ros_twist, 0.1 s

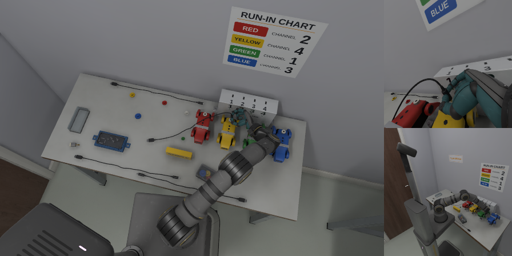R 545 -174 133, 15 90 -41, 99 -14 4, 2, tips 14 28 90, 15 47 92, 6 38 52. Base. Camera 13 -56 1245, 38 4 -92, 10 -100 0

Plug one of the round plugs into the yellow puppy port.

twist: {linear: {x: 0.002, y: 0.000, z: 0.009}, angular: {x: 0.05, y: 0.00, z: -0.22}}
gripper: {position: 0.000}
thumb: {thumb_x: 0.000, thumb_y: 0.000, thumb_z: 0.000}
index: {index_x: 0.000, index_y: 0.000, index_z: 0.000}
middle: {middle_x: 0.000, middle_y: 0.000, middle_z: 0.000}
cmd_vel: {linear: {x: 0.000, y: 0.000}, angular: {z: 0.00}}
